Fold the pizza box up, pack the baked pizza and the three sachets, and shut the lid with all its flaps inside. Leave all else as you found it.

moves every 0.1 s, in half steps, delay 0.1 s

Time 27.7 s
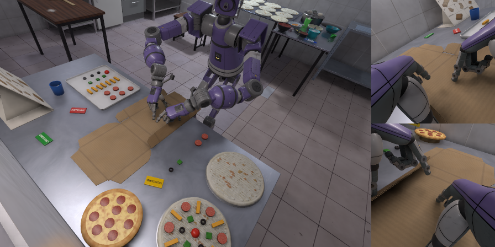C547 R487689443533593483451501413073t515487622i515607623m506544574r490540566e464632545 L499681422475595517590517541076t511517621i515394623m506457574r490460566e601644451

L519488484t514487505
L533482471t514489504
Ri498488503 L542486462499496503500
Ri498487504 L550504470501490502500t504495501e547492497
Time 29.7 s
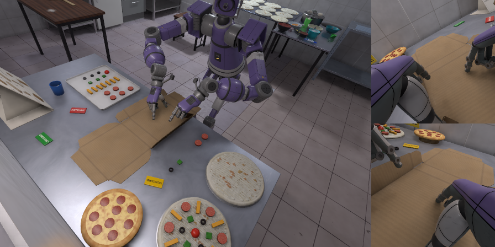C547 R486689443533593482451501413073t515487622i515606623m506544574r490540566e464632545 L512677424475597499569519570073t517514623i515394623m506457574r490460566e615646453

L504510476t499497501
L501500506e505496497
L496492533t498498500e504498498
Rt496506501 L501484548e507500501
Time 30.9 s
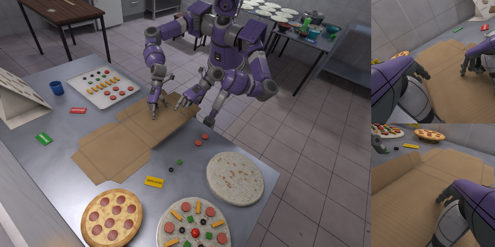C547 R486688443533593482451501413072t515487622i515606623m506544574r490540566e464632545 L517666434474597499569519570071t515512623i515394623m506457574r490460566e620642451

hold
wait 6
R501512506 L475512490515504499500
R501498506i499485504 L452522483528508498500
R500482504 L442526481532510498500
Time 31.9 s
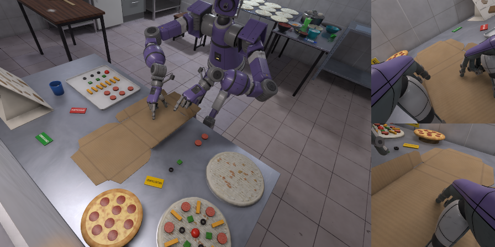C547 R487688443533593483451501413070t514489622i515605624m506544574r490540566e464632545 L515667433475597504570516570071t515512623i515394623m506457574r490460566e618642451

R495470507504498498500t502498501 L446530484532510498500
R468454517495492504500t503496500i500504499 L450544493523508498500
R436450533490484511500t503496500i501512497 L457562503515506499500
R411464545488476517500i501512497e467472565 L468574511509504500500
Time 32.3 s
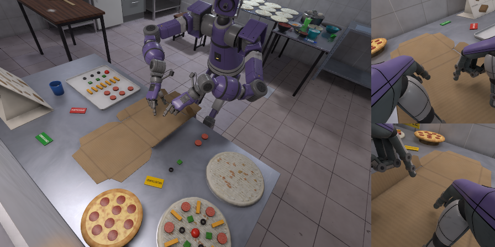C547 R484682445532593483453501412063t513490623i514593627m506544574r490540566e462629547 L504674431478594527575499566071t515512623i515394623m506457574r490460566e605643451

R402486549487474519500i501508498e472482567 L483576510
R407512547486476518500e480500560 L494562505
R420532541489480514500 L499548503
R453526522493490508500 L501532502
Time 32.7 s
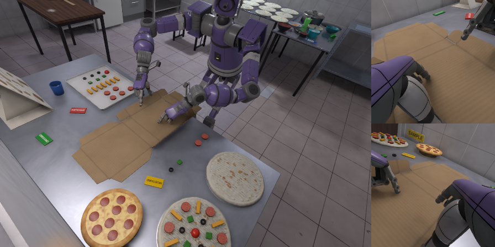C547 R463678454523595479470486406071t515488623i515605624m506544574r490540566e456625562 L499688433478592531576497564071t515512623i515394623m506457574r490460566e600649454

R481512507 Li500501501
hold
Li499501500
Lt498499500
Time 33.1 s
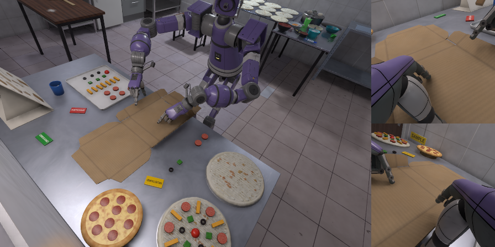C547 R458681458521595477475482405071t515488623i515606624m506544574r490540566e455627565 L498689432475592529576500565072t517513623i516394624m506457574r490460566e601650454

Li498501500
R497504495 Lt497498500
hold
Lt497497501
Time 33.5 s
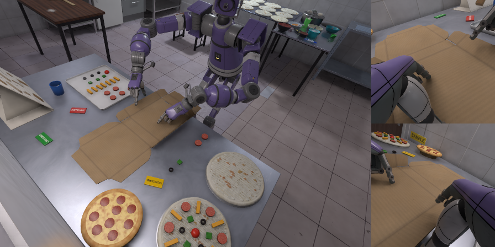C547 R458682457521595477475482405071t515488623i515606624m506544574r490540566e455627565 L498689432476592529576500565073t516514622i516394624m506457574r490460566e601650454

Li498502500
Lt497496501i498503500
Li498504501
Li498506502
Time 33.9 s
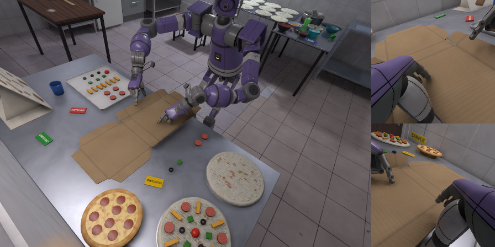C547 R458682457521595477475482405071t515488623i515606624m506544574r490540566e455627565 L498689432475592529576500565073t516514623i516394623m506457574r490460566e601650454

Li498508502
Lt497495501i498509502
Li499510502
Li499511503
Lt497493501i499513503
Lt497493502i499514504
Lt497492502
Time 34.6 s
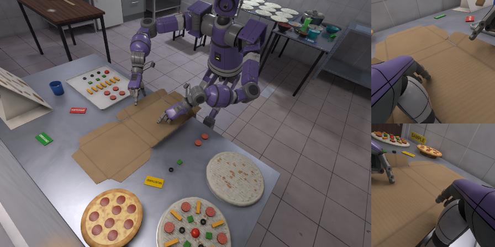C547 R457682457521595477475482405071t515488623i515606624m506544574r490540566e455627565 L498688432475592529576500565073t516514622i515395623m506457574r490460566e601650454

R499512498 Li499514503
R504528498 Lt496493501
R510534493
R519522484
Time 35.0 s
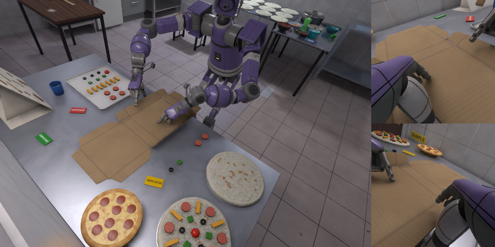C547 R458685457521595477475482405071t515488623i515606624m506544574r490540566e456630564 L498688432475592529576500565073t516514622i515395624m506457574r490460566e601650454

R521498479
R516482483
R515470484500500500500t504502501
R519468480t505503501
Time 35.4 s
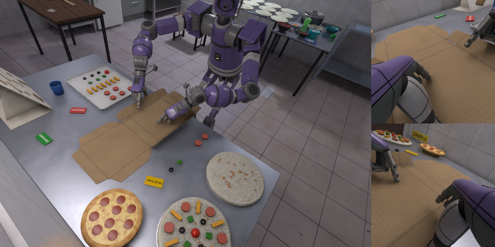C547 R462684454521595477475483405073t511486622i515605624m506544574r490540566e456629561 L498688432476592529576500565072t515513622i515395624m506457574r490460566e601650454

R526470475500500500500t505503501e501482479
R533478471t505502501e505484473
R535486468t506502501
R536496465 Lt495495500
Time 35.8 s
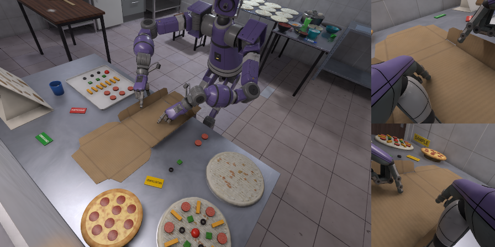C547 R468678450520595477476482405072t512487622i515605624m506544574r490540566e457626557 L498688432476592529576500565071t515513622i515395624m506457574r490460566e600650454

R535508468t508503501
R535518470 Lt496494501
R527526474t511505502 Li499514503
R523530478t511505502 Lt496494501
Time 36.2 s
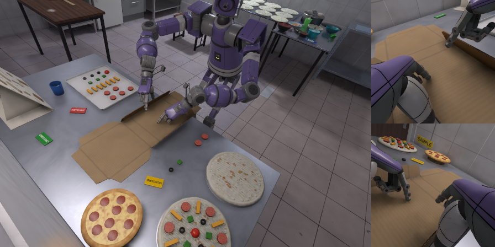C547 R473679445520595478476483405074t511486622i515605624m506544574r490540566e459627552 L498688432476592529576500565071t515513622i515395624m506457574r490460566e600650454

R517526485t511506502 Lt496494501
Rt513508503 Li499513503
R503514496t515509503
R488494508t516510503
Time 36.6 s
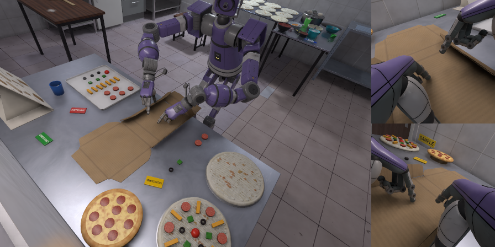C547 R475681443520596479476484404075t509484621i515605624m506544574r490540566e461628549 L498688432476593529576499565071t515513622i515395624m506457574r490460566e600650454

R473482522t516509503
R461482530t514506501
R460496537497506499500t508501500e481490544
R467510547499516498500
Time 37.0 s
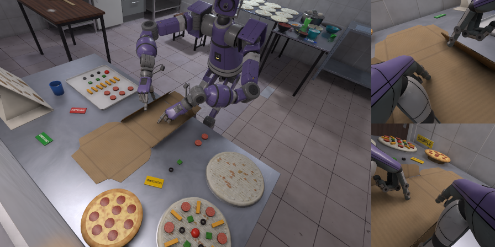C547 R471678447521595478476483404068t522491624i515605624m506544574r490540566e458627555 L498688432476592529576499565071t515513622i515395624m506457574r490460566e600650454

R489514561501524502500t501499499
R521508576502530508500t499500500
R543498581502534513500t496500500
R552496577503536510500t493497500
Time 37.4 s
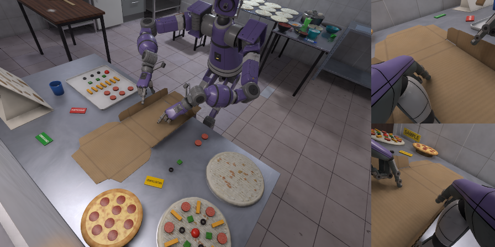C547 R469680461514596475462482409069t526491623i515605624m506544574r490540566e455628568 L498688432476592529576499565071t515513622i515395624m506457574r490460566e600650454

R556500557503530507500t493497500
R554502521502518504500
R547502482t498499500e510508455
R535496457t498500500
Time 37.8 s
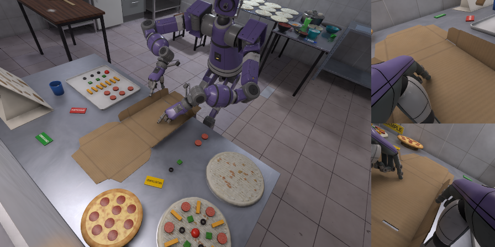C547 R480679473503596474445480419072t517488623i515605624m506544574r490540566e455633572 L498688432476592529576499565071t515513622i515395624m506457574r490460566e600650454

R518492445t499500500
R499490443
R479492446
R461496455t502502501
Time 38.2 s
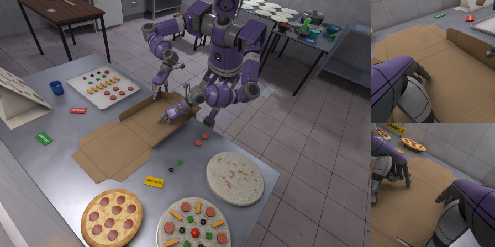C547 R485677463503597474445480419073t514486622i515605624m506544574r490540566e458633561 L498688432476592529576499565071t515513622i515395624m506457574r490460566e600650454

R450504464
R443510478e497490499
R449514491500502500500
R468510498t500503501 Lt497495500
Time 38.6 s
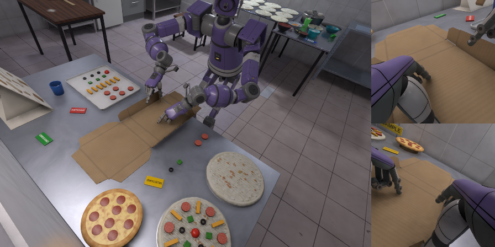C547 R475677456504597475445481419073t516487623i515605624m506544574r490540566e458632558 L498688432476592529576499565071t515513622i515395624m506457574r490460566e600650454

R494506501
R524496500t499502501
R544488503 Lt497495501
R550484516
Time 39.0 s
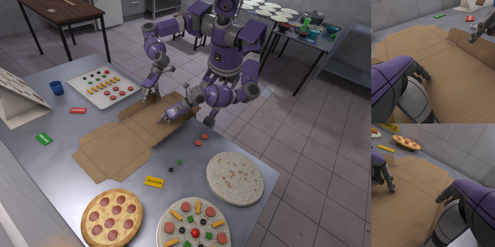C547 R475677456503597474444481419070t516489623i515605624m506544574r490540566e458632558 L498688432476592529576499565071t515512622i515395624m506457574r490460566e600650454

R546470527t499499500 Lt497495501
R533446531e491472509
R516442524
R505470511
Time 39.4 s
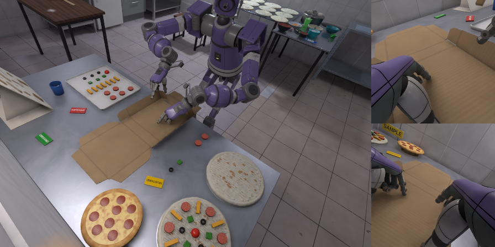C547 R484668462503596474444480420071t515489623i515605624m506544574r490540566e457628560 L498688432476592529576500565071t515512622i515395624m506457574r490460566e600650454

Rt500499500
hold
hold
hold
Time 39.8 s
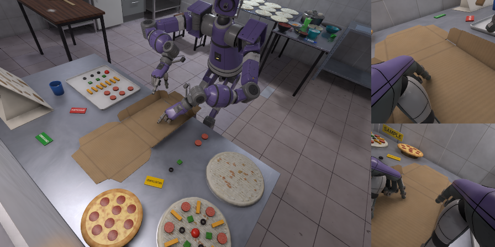C547 R484666463503597474444480419072t515487623i515605624m506544574r490540566e457627560 L498688432476592529576500565071t515512622i515395624m506457574r490460566e600650454

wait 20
Li498513503
hold
hold
hold
R510500511496496502500 L504516505
R522498523491492504500 L504500505
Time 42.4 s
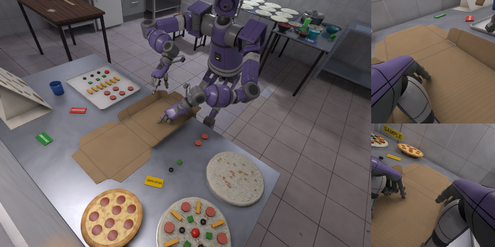C547 R485666464503596473445479419072t515488623i515605624m506544574r490540566e456628561 L498688432476592530576499565070t515511622i515395624m506457574r490460566e600650454

R529498528489492505500 L504484503
R530500530487494504500 L504468500503502496500t500501501i499511502
R531500532487494504500 L504450494496512497500t502504501i500499500e497468484
R528500531489492505500 L506444488491524495500i501489498
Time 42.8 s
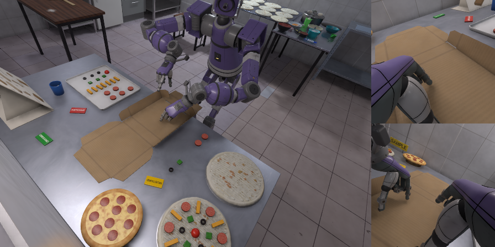C547 R491665470501593464450470419072t515488623i515605624m506544574r490540566e456631567 L499682432479593530579497562063t513510623i513407627m506457574r490460566e600646452

R530500530489492505500e498506523 L507460483488536494500i502488497
R527502529489494505500 L509484482486544493500i501492498
R526504527487494506500 L509496482484548494500i501496499
R524510526487494506500 L509498482486546493500
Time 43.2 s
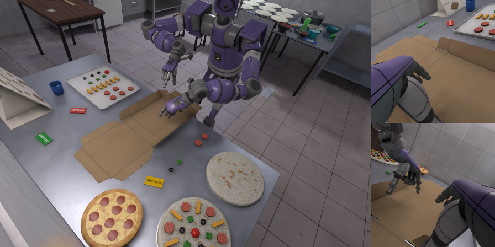C547 R497665475499590457455461419072t515488623i515605624m506544574r490540566e455632570 L501677429490596526592499539070t515512623i515395624m506457574r490460566e598641450

R524512526487494506500 L510496480484546494500
R523512525487494506500 L510496480484548494500
R523516520487496506500 L511496481484546494500
R526518517487496506500 L509496482484546494500
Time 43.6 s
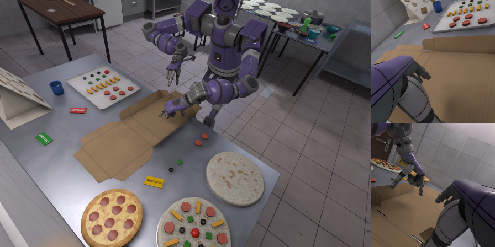C547 R502668481497585447461450422072t515488623i515605624m506544574r490540566e457639576 L504676424503599514600497501071t515512623i515394624m506457574r490460566e591636450

R536518510487496506500e513532494 L511498481484546494500
R542518504487498506500e516536483 L511496481484546494500
R539518508487498506500e518536491 L512498483484548494500
R527520516487496506500e516532510 L510502484483544493500
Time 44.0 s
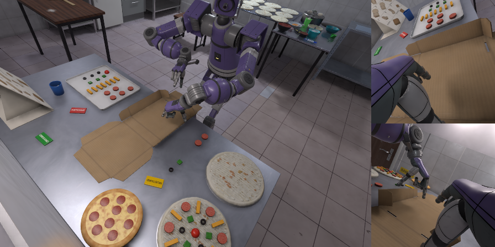C547 R510671482494579439466441427072t515488623i515605624m506544574r490540566e460647575 L507675419509600500594491467071t515512623i515394624m506457574r490460566e583631450

R498540528486498507500e508524545 L503534492487526486500
R474558534486500507500e506516568 L497560499489510481500
R476562525491500504500e507512552 L495560503490502478500
R489550505e509512518 L495540503491500480500
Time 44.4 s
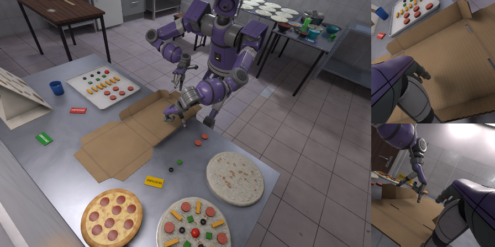C547 R508681488491573432469433432072t515488623i515605624m506544574r490540566e462651585 L507684418521597490587477457071t515512623i515394624m506457574r490460566e575631453

R490532489e504506498 L495524503491500482500
R483516479 L498526501492498484500
R475502472502504499500 L500530500494498487500
R473490471505510496500
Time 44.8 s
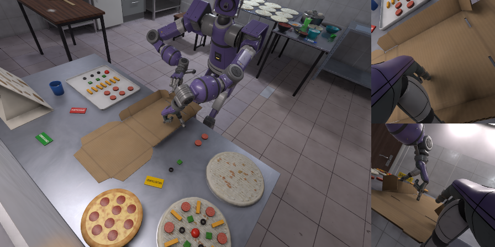C547 R505685485491573433468434432073t515486623i515605624m506544574r490540566e462651584 L506684419527595487586470458070t515512623i516397625m506457574r490460566e571629455

R473470475514522491500 Li499497499
R471452476523532487500t499506502e494486441 Lt501500500i500496499
R466448476530542479500t500510504e496482422
R459454475534550473500t500512505e503484414 L504530498497496488500
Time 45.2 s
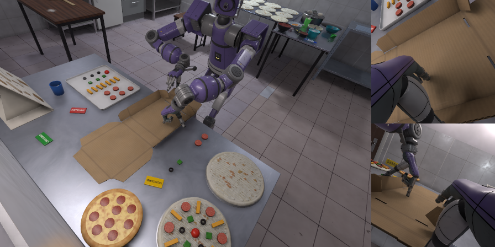C547 R499677482486584447447449433080t514479619i515605624m506544574r490540566e462649573 L506684419526596487586471459071t515512623i514396624m506457574r490460566e571629454

R450464475535552466500t501514505e510484418 L505530506497480488500i502496499
R446472475536556459500t502514505e510484424 L509530514497462488500
R448484478533560453500t503513504 L510530517498456487500i501495498
R453496485528558451500 L508530516499458489500i502497499
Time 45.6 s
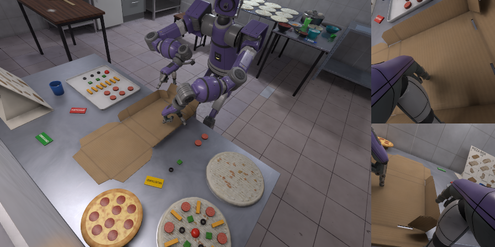C547 R491671479495596471417480448073t512487622i515605624m506544574r490540566e463646561 L507684421529595491592470474073t515513622i514394623m506457574r490460566e575631453

R456512488524548444500t505510503e510502475 L506530517499460489500t501498501
R462524485523534440500e497488493 L505530515499464489500i502497499
R470524479518510449500t504508503e493484499 L503530512499472489500
R476520474512492461500 L503530507501480488500t503497501
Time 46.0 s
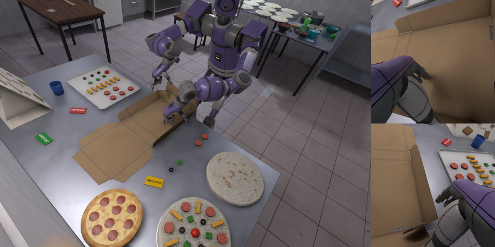C547 R485674476533594487408529475072t516488623i515605624m506544574r490540566e464644555 L507684424529596500596471501073t513514622i516395624m506457574r490460566e583634451

R484514481507492477500 L504530505500488487500t504496502
R493510490503496492500 Li500496498
R496506497 Lt505497501i499495498
Rt498506502
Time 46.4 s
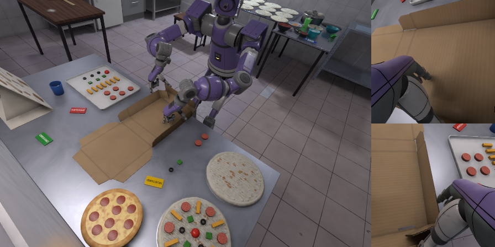C547 R484675475543590492412539472069t518490624i515606624m506544574r490540566e464644555 L507684425530596501595470505071t514513623i517396624m506457574r490460566e583634451

L505530502i499495498
Rt497505501 Lt506497502i499495498
Rt497504501
Li498495497
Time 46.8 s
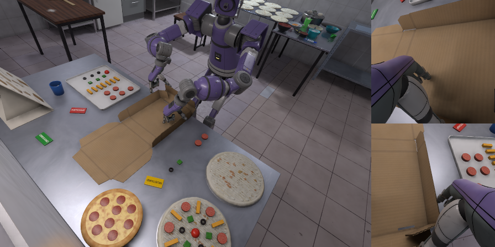C547 R484675475542590491412539472069t516491624i515606624m506544574r490540566e464644555 L507684425530595501595470505070t515512623i516395624m506457574r490460566e583634451

Rt498503500 Lt504498501
L505530502501496488500
Rt498503501i501499500
hold
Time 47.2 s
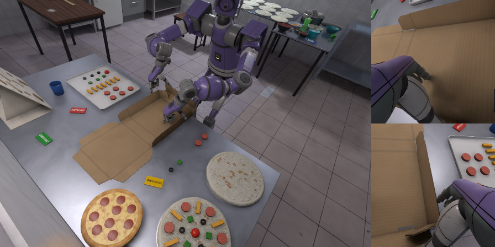C547 R484675475542590491412539472070t515490623i515606624m506544574r490540566e464644555 L507684425530595502595470505071t515512623i516395624m506457574r490460566e583635451

R496502495500496500500t499503501 L504530500
R492504479500476500500t500504501i500501500 Li498494497
R489504463502452499500 Li498493496
R486502462502458499500
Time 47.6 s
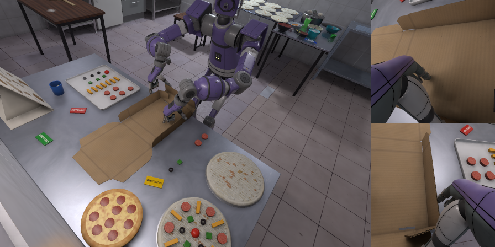C547 R483675472543590497416539462073t514487623i515606623m506544574r490540566e464644554 L507684425530595502595470505071t515512623i515395624m506457574r490460566e583635451

R484500470501478497500t500505502i501499500 Lt505498501i498492496
R479502470 Li498491496
R475502466 Li498491495
R471504463i502500500 Lt505498501
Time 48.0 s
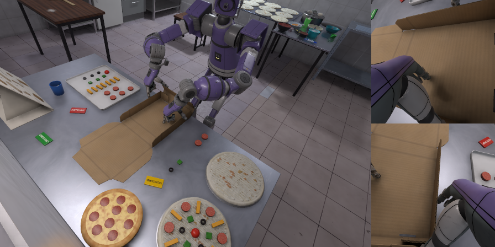C547 R479674466544590504423540450071t515488623i514605623m506544574r490540566e466641548 L507684425530595502595470505071t515512623i515394623m506457574r490460566e583635451

R474506464499498503500i503498501 Li499491496
R476508469495498507500t500504501i503497501
R481510474490498511500i503496501 Li499491495
R485512478488498517500i503496501
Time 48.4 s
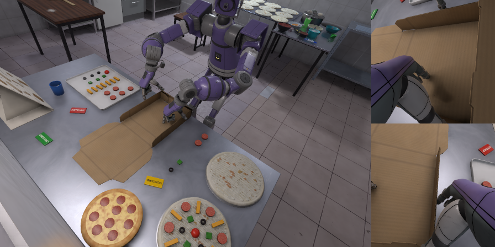C547 R474675460540592502422535448070t515487623i515601624m506544574r490540566e467640545 L507684425530595502595470505072t516512623i515393623m506457574r490460566e583635451

R492516484487496519500i503496502 Li499493496
R497518488485496520500t500506502i503496502e493508519 Lt503498501
R500520491484496521500t499507502
R504522494484498521500i503499501 Lt502498501
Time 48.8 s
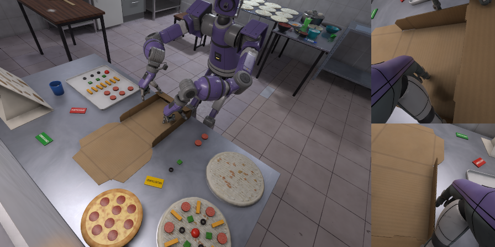C547 R472676458528596495419521445067t517487623i515595626m506544574r490540566e466640547 L507684425530595502595470505072t516513623i515393623m506457574r490460566e583635451

R505522497485498520500t498506501i504501500 Li500491496
R505520496491498513500t497507501i504502500 Li500491495
Ri504503500
R505518496t497509502i504503500
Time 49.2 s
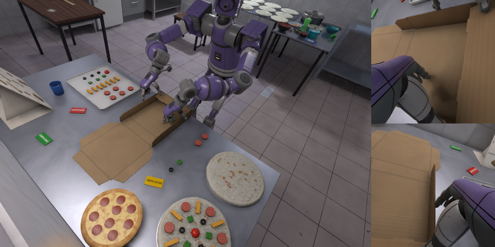C547 R472677458518597487417508444067t517486622i515594626m506544574r490540566e466642550 L507684425530595501595470505072t516512623i515393623m506457574r490460566e583635451

Rt497509502i504503499 Lt502498501
Ri504503499
Rt496508501i504504499 Lt502498501
Rt496507501 Li500491495
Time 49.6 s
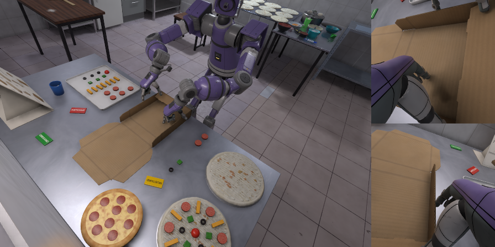C547 R472677458519597487417509444067t516487622i515596626m506544574r490540566e466642550 L507684425530595502595470505072t515513623i515393623m506457574r490460566e583635451

Rt495505500
Ri504501500 Lt502498501
Ri504500501 Li501491495
Rt495505501
Ri504499501
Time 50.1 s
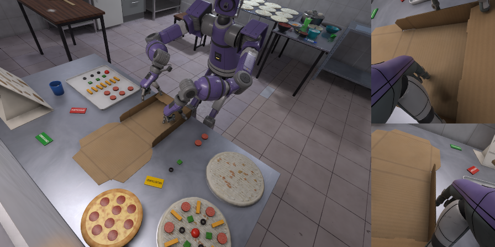C547 R472677458519597487417509445068t516487622i515596626m506544574r490540566e466642550 L507684425530595501595470506072t516512623i515393623m506457574r490460566e583635451

Rt495506501 Lt501498501
Li500490495
Ri505501500
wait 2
Rt494506501
hold
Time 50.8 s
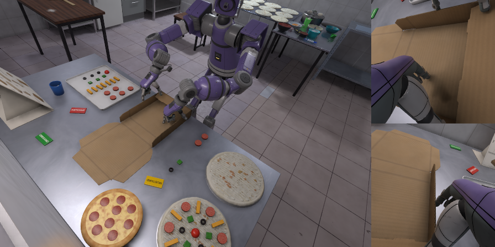C547 R472677458519597487417509445068t516487622i516596626m506544574r490540566e466642550 L507684425530595501595470506072t515512623i515393623m506457574r490460566e583635451

hold
Ri504500501 Li501490495
Lt501499500
Rt493506500
hold
Li501489494
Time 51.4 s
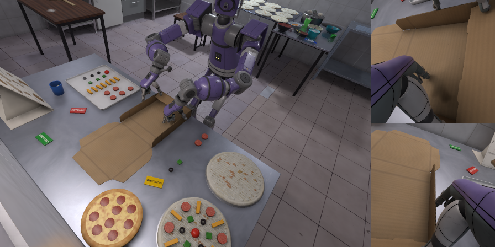C547 R472677458518597487417508445067t516487622i515596626m506544574r490540566e466642550 L507684425530595501595470506071t516511623i515393623m506457574r490460566e583635451

Rt494506501i505501500 Li501489494
Ri504502499
Ri504503499 Lt500501500
L505526502501498493500
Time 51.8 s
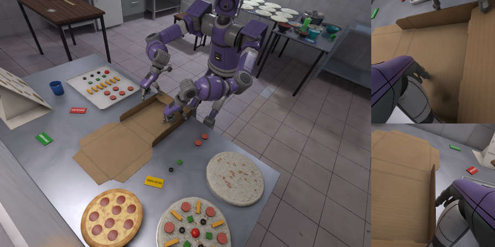C547 R472677458518597487417508445066t514489622i516596626m506544574r490540566e466643550 L507684425530596501595470506071t516511623i515393623m506457574r490460566e584635451

Rt496504500 L509522505501496502500t500501499
L510512502501500506500
Ri504502500 L506500499501506506500t501499500
Rt498504501i504500501 L503484496501510506500t500500501i501494497
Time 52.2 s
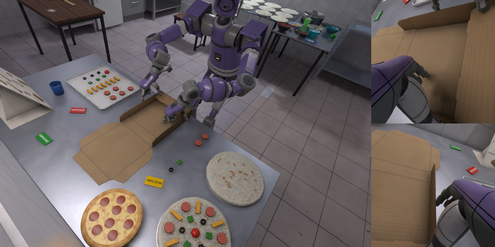C547 R472678457518597487417508445065t513491623i517598625m506544574r490540566e466643550 L509685425524597501597476506075t516512622i515387621m506457574r490460566e590637450

Ri502499501 L503466496500510504500i500499500
Rt500503501 L504450500501502511500i499506503e523480489
Rt500502500 L506438508500484522500i500508503
Rt501501500 L509442520496470529500i500507503
